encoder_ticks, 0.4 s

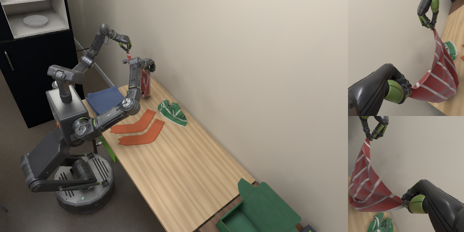R joints 127 20 -93 74 89 -60 24, 592 -5 1207, 38 1 -92, 76 56 32, 0, tips 15 47 124, 23 53 127, 4 49 124, -13 47 121, -28 49 110. L joints 93 36 -26 77 65 -97 -15, 579 279 1211, 38 1 -93, -74 60 -30, 0, tips 16 -37 123, 21 -47 125, 4 -44 124, -12 -47 122, -27 -49 110. Torso joints 320. Base. Camera -173 -1160 2217, 48 51 -72, 81 -57 14
3490,2273,989,2894,3059,1365,2318,0,15,47,124,23,53,127,4,49,124,-13,47,121,-28,49,110,3103,2460,1749,2918,2792,946,1875,0,16,-37,123,21,-47,125,4,-44,124,-12,-47,122,-27,-49,110,320,0,0,2048

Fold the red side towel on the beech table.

3522,2258,991,2863,3047,1356,2331,0,20,82,102,18,28,114,5,40,119,-13,47,121,-28,49,110,3146,2451,1740,2918,2752,947,1917,0,17,-49,118,20,-38,121,4,-41,123,-12,-47,122,-28,-50,110,320,0,0,2048
